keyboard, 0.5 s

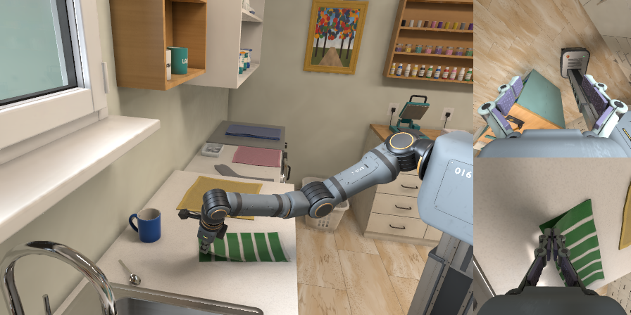R -63 637 790, -15 92 36, 31 -31 90, 2. L 581 333 220, 0 100 0, -59 0 81, 106. Camera 690, 2 38 92, 100 -6 0

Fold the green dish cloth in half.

R> a5 f19 s2 x2
